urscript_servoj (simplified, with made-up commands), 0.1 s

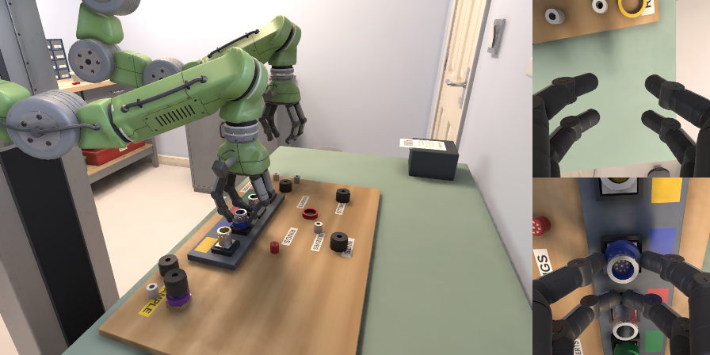R joints -27 -3 61 50 127 138 -25, 486 8 53, -1 0 -100, -100 2 1, 27, tips 18 -20 147, 18 23 147, -18 7 142, -18 -8 142. L joints 21 -22 84 52 63 -151 30, 452 340 108, 0 0 -100, -98 19 0, 40, tips 18 28 147, 18 -28 147, -18 -28 146, -18 28 147. Torso joints 735. Base. Camera 729 -501 374, -33 85 -40, 94 35 -2
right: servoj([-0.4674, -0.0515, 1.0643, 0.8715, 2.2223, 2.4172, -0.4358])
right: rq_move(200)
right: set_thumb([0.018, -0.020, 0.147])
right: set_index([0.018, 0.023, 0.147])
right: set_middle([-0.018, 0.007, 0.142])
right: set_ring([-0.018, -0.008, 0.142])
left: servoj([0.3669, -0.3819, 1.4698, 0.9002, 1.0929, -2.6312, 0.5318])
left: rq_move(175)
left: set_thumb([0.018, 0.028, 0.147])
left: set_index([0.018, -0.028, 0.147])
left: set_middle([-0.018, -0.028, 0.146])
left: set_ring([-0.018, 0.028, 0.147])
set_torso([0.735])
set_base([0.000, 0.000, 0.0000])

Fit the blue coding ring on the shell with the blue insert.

right: servoj([-0.4668, -0.0540, 1.0667, 0.8691, 2.2235, 2.4152, -0.4524])
right: rq_move(230)
right: set_thumb([0.018, -0.017, 0.146])
right: set_index([0.018, 0.019, 0.146])
right: set_middle([-0.018, 0.008, 0.142])
right: set_ring([-0.018, -0.009, 0.142])
left: servoj([0.3367, -0.3695, 1.4658, 0.8865, 1.0821, -2.6184, 0.5512])
left: set_thumb([0.018, 0.028, 0.146])
left: set_index([0.018, -0.029, 0.147])
left: set_middle([-0.018, -0.028, 0.147])
left: set_ring([-0.018, 0.027, 0.146])
